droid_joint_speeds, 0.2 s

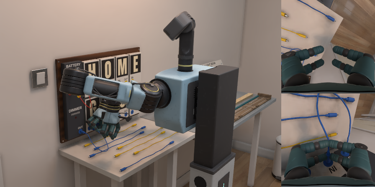R joints 70 10 -82 58 91 -60 -48, 562 57 62, 5 50 -87, 1 87 50, 0, tips 19 -4 107, 19 6 108, -19 10 107, -19 -9 107. L joints 114 50 -123 138 88 -78 19, 319 187 134, 2 16 -99, -43 89 13, 18, tips 19 17 109, 19 -17 109, -19 -17 109, -19 17 109. Torso joints 704. Base. Camera -661 1184 741, 60 -75 -27, -78 -63 1

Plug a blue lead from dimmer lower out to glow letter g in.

[0.00, -0.04, 0.02, -0.09, 0.01, 0.00, -0.06, 1.00, 0.000, 0.000, 0.000, 0.000, 0.000, 0.000, 0.000, 0.000, 0.000, 0.000, 0.000, 0.000, -0.01, -0.01, 0.00, -0.02, 0.00, 0.00, -0.01, 0.84, 0.000, 0.000, 0.000, 0.000, 0.000, 0.000, 0.000, 0.000, 0.000, 0.000, 0.000, 0.000, 0.000, 0.000, 0.000, 0.00]
